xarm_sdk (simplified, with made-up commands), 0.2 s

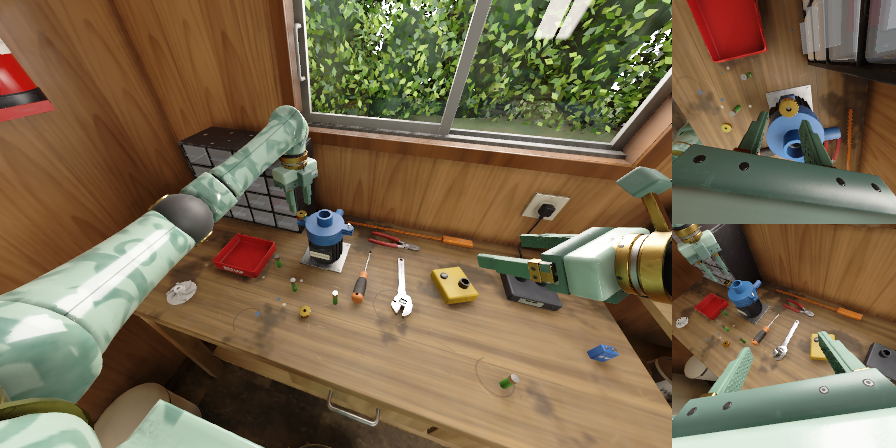R 436 -167 312, 58 52 -63, 67 -75 1, 91. L 593 273 199, -1 -2 -100, 91 -41 -1, 44. Base. Head 17 41. Camera 129 25 577, 72 22 -66, 29 -96 0
right.set_servo_cartesian([436.5, -167.2, 312.5, 179.1, -51.2, 42.5])
right.set_gripper_position(703)
left.set_servo_cartesian([593.3, 273.5, 199.3, -179.7, 1.2, 65.7])
left.set_gripper_position(340)
base.move(0.0, 0.0, 0.0)
head.move(17.1, 41.2)

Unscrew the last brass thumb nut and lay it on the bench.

right.set_servo_cartesian([436.1, -167.2, 312.6, 179.2, -51.2, 42.5])
left.set_servo_cartesian([601.3, 277.2, 175.7, -179.7, 0.5, 58.4])
